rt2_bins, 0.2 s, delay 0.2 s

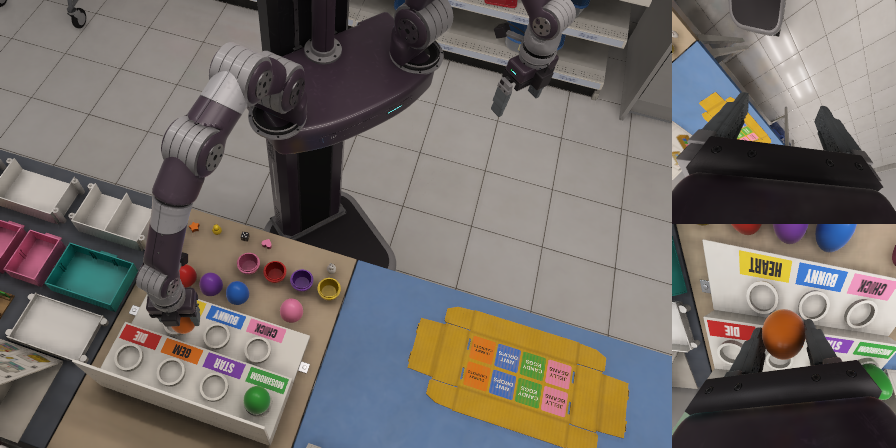R 284 -569 127, -1 1 -100, 50 87 1, 54. L 324 256 424, 0 0 -100, 0 100 0, 94. Base. Camera 850 -556 1405, -41 28 -87, 52 85 3

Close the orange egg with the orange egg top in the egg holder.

0 147 108 128 126 129 128 140 128 128 128 128 128 128 0 128 128 128
